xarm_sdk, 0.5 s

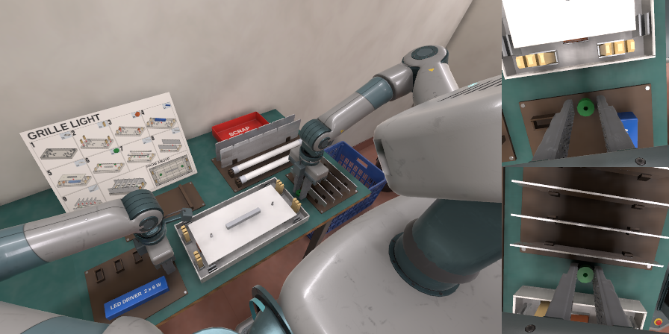R 428 -224 18, 0 0 -100, -100 -3 0, 23. L 413 253 17, 0 0 -100, -100 -3 0, 35. Base. Camera 54 221 734, 57 -37 -73, -51 -86 3
right.set_servo_cartesian([428.3, -224.5, 17.9, 179.8, 0.1, -88.3])
right.set_gripper_position(153)
left.set_servo_cartesian([413.2, 252.6, 17.2, 179.8, 0.0, -88.0])
left.set_gripper_position(233)
base.move(0.0, 0.0, 0.0)

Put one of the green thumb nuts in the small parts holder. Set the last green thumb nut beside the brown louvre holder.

right.set_servo_cartesian([428.2, -224.4, 12.1, 179.8, 0.1, -88.2])
right.set_gripper_position(233)
left.set_servo_cartesian([413.0, 252.8, 34.3, 179.9, -0.1, -87.9])
base.move(0.1, 0.1, 0.0)
